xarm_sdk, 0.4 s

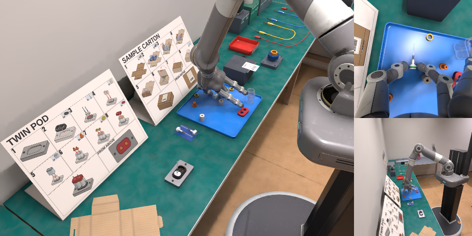R 465 -308 30, -12 -41 -90, -99 14 7, 23, tips 0 -25 176, 30 125 157, 0 22 178, -30 125 157. Camera 289 750 880, 23 -69 -68, -95 -31 -1
arm.set_servo_cartesian([464.6, -307.7, 30.2, 175.7, -25.1, -96.5])
arm.set_gripper_position(127)
arm.move_thumb(0.0, -24.5, 175.5)
arm.move_index(30.3, 124.5, 156.9)
arm.move_middle(0.0, 21.6, 177.9)
arm.move_ring(-30.3, 124.7, 157.0)

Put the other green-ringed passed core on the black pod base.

arm.set_servo_cartesian([464.3, -306.7, 29.0, 175.5, -25.0, -96.3])
arm.set_gripper_position(69)
arm.move_thumb(0.0, -18.8, 175.5)
arm.move_index(30.3, 123.9, 157.3)
arm.move_middle(0.0, 16.7, 177.9)
arm.move_ring(-30.3, 124.6, 157.0)
